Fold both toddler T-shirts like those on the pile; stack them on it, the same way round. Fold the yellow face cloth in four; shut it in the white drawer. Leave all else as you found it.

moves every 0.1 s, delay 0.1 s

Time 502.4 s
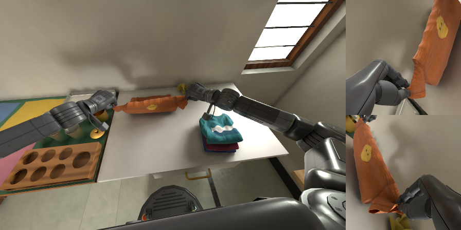C550 R519607367477582552424452543000t514545623i522551626m502550627r488547622l473549609e615579289 L423607353483584551447536423000t516460625i522447627m502451625r488453622l472451610e366567250 E492548

R504519476497498497500 L504519476497502500500
R503519476497498497500 L504519476497502500500
R503518476497498497500 L503518476497502500500
R503518476497497497500 L503518476497503499500
R504519476497497497500 L503518476497503499500
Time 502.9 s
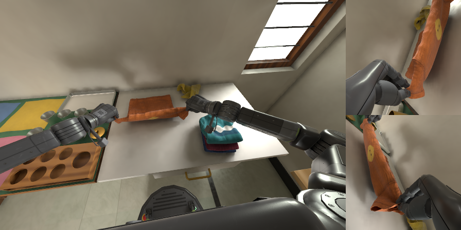C550 R521617355480586547420458543000t513545623i522551626m502550627r488547622l473549609e618580283 L425617341485587548445533423000t516460625i522447627m502451625r488453622l472451610e364569243 E492548

R504519476498498497500 L503519476
R504518476498499498500 L503519476498501500500
R503518476 L503518475
R503518476 L504517476
R503514480 L503514480
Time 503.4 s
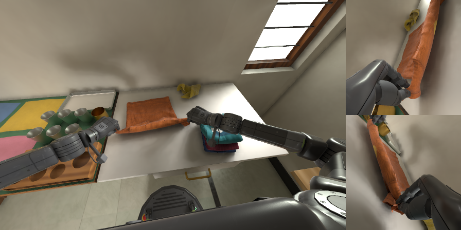C550 R523627343481588544418462542000t513545623i522551626m502550627r488547622l473549609e621583276 L427627329487588545443531424000t516460625i522447627m502451625r488453622l472451610e364570236 E492548

R503510485 L503510485
R502505492500500499500 L501505492
hold
hold
R500500501
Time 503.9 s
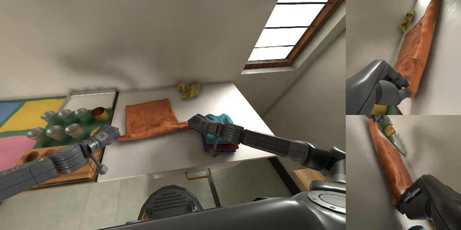C550 R524631338482588544417462542000t513546623i522551626m502550627r488547622l473549609e622584274 L427631324487588546443531424000t516460625i522447627m502451625r488453622l472451610e363571235 E492548

L500500500
hold
R500499499499499500500 L500500500499501500500
R500499497497499498500 L500500500498501500500
R501499494495498497500 L500500499496502500500
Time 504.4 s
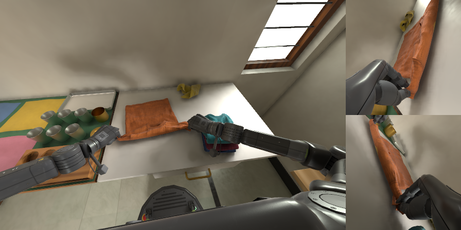C550 R523631337482589542417464542000t513546623i522551626m502550627r488547622l473549609e622583274 L427631324487589544443530424000t516460625i522447627m502451625r488453622l472451610e363570235 E492548

R501499491494497496500 L500499499494503499500
R501500489493496495500 L500499498493504499500
R501500489492496494500 L500499498493504500500
R501500489492496494500 L501500498493504500500
R501499489492497495500 L501500498493504499500
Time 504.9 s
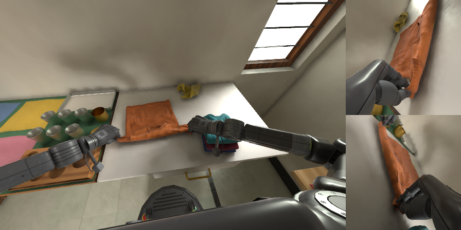C550 R524631332488594530412476540000t513546623i522551626m502550627r488547622l473549609e622578278 L428631322490593535438522424000t516460625i522447627m502451625r488453622l472451610e363567236 E492548

R501499489492497495500e500490508 L501499498493504499500
R501499489492496495500 L500499498493503500500
R501499490493496495500 L500499499494503500500
R500500492494497496500 L501500499495503499500
R500500495
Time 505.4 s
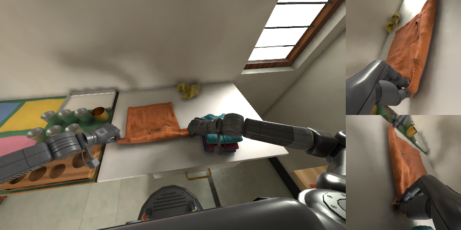C550 R525631326495598518408488537000t513546623i522551626m502551627r488547622l473549609e622575281 L428631321493597525434515426000t516460625i522447627m502451625r488453622l472451610e363565238 E492548

hold
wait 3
L500499500
R500500501
hold
hold
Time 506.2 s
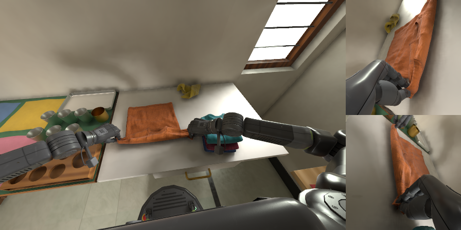C550 R525631326495598517408489537000t513546623i522551626m502551627r488547622l473549609e622575281 L428631321494597524434514426000t516460625i522447627m502451625r488453622l472451610e363565238 E492548

hold
Rt507533480i496478489m503488492r499503500l499503500 Lt505461478i497525488m502508495r499497500l500497500
Rt504510494i498496497m502502497r499508500l498510501 Lt501484492i499505498m501496499r499490501l498489501
Rt502483501i499515501m501517499r499520502l499521501 Lt499511499i499487500m501481501r499479500l499478500
Rt502475501i499520500m501519498r500520500l500522500 Lt499520500i500482499m501478502r500481500l500481500
Rt504471502i499521499m501518498 Lt499524500i499483497m502482500r501484499
Rt501483501i499513499m501509499r501509499l501507499 Lt500515500i500488498m502490499l501493499
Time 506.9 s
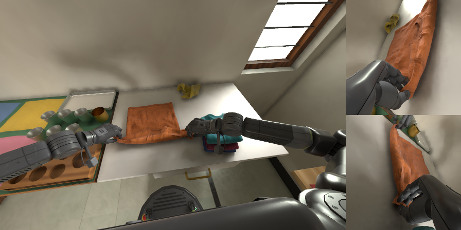C550 R525631326495598517408489537021t515530624i521565626m504567625r487566622l471570610e622575281 L428631321494597524434514426022t515471624i521434626m503433626r487433622l471431610e363565238 E492548

Rt500495500i500504499m500503500l501503499 Lt500505500i500496499m501497499r500495500l501495499
Lt500499500i500500501
Rt499502500r500502500
Lt500499500
hold
hold
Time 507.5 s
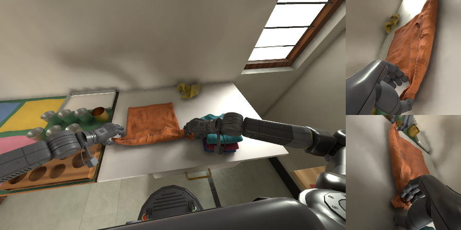C550 R525631326495598517408489537037t515521624i521573625m504573625r488573622l473575609e622575281 L428631321494597524434514426037t515479624i521427626m504427625r487427622l472425609e363565238 E492548

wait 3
R500499495 L501499495
R500497491 L502497490
R500495488 L502495488
R500492489 L502492490
R499489493 L501489494
R498485498 L501486498
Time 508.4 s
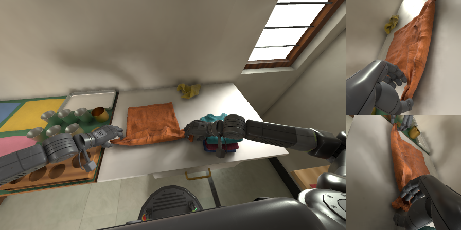C550 R524629322495598517408489537037t515521624i521573625m504573625r488573622l473575609e623574280 L429629317494597525434514426037t515479624i521427626m504427625r487427622l472425609e362563235 E492548

R498481501 L501482501
R498479501 L501479502
R498481501 L501480501
R498485500 L501485501
R499491500 L501491501
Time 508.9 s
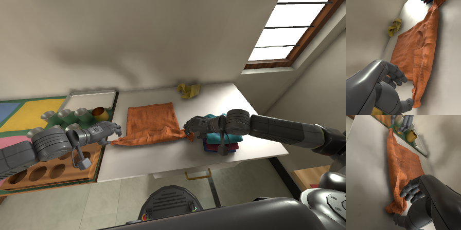C550 R523620322495598517408489537037t515521624i521573625m504573625r488573622l473575609e623571281 L429620317494597525434514426037t515479624i521427626m504427625r487427622l472425609e362561234 E492548

hold
L500499500
R500500501
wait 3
L500500501
hold
L500499501
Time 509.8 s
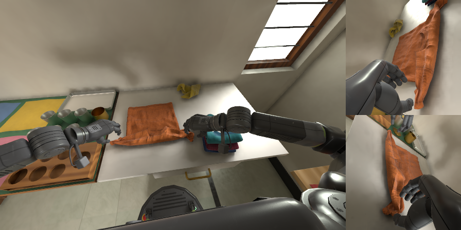C550 R523619322495598517408489537037t515521624i521573625m504573625r488573622l473575609e623571282 L429619317494597525434514426037t515479624i521427626m504427625r487427622l472425609e362561234 E492548

hold
hold
hold
R499496502499499500500t500494500i500506500m500506500r500506500l500506500 L500497508499501500500t500506500i500494499m500494500r500494500l500494500e501497509
R497492504498498500500t500488500i500512500m500512500r500512500l500512500 L501493517498501500500t500511500i500489499m500489500r500488500l500489500
R494489507496497500500t500483500i500516500m500517500r500515500l500516500 L503490529497502499500t500516500i500484500m500484500r500485500l501488500
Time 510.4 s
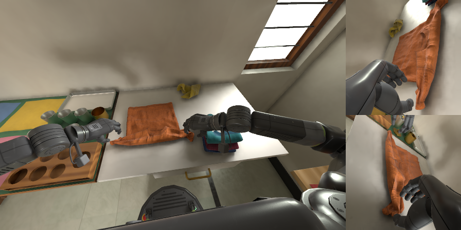C550 R523618322495599516407489536047t515516624i521578625m504578625r488578622l472580609e622571283 L429618320494597523433514427046t515484624i521423625m504422625r487422622l472419609e362560237 E492548

R492487509496496499500t500482500i500518500m500518500r500518500l500515498 L505489536495503499500r500488500l501492500
R489486511495495500500t500486500m500513500l500510497 L506488540495503498500
R488487511495495500500r500508499l500506498 L508488539496503498500
R486489512495495500500 L510490537496503498500l500499500
R485491512496495500500 L511492535496503499500
